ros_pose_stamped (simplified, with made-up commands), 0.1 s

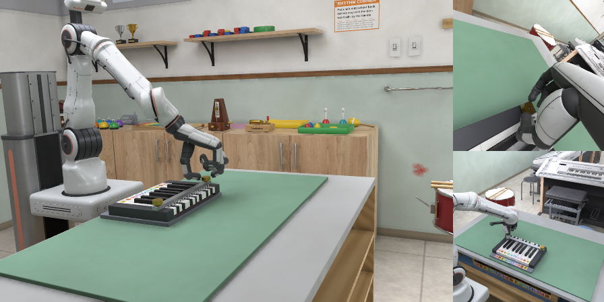R 551 13 64, 5 3 -100, 76 65 6, 15, tips 24 41 155, 25 93 156, 9 62 105, -14 57 93, -30 55 84. Base. Camera 1200 -1173 387, -43 89 -17, 90 43 -4
pose: {position: {x: 0.5508, y: 0.0135, z: 0.0642}, orientation: {x: 0.417, y: 0.908, z: 0.024, w: 0.017}}
gripper: {position: 0.0153}
thumb: {thumb_x: 0.0244, thumb_y: 0.0407, thumb_z: 0.1546}
index: {index_x: 0.0245, index_y: 0.0928, index_z: 0.1559}
middle: {middle_x: 0.0090, middle_y: 0.0618, middle_z: 0.1052}
ring: {ring_x: -0.0139, ring_y: 0.0569, ring_z: 0.0933}
little: {little_x: -0.0303, little_y: 0.0554, little_z: 0.0844}
base: {forward: 0.0000, left: 0.0000, turn_left: 0.000}

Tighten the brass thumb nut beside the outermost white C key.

pose: {position: {x: 0.5510, y: 0.0144, z: 0.0624}, orientation: {x: 0.245, y: 0.969, z: 0.025, w: 0.008}}
gripper: {position: 0.0151}
thumb: {thumb_x: 0.0243, thumb_y: 0.0407, thumb_z: 0.1546}
index: {index_x: 0.0240, index_y: 0.0923, index_z: 0.1559}
middle: {middle_x: 0.0087, middle_y: 0.0623, middle_z: 0.1045}
ring: {ring_x: -0.0139, ring_y: 0.0573, ring_z: 0.0934}
little: {little_x: -0.0307, little_y: 0.0562, little_z: 0.0838}
base: {forward: -0.0001, left: -0.0001, turn_left: 0.000}
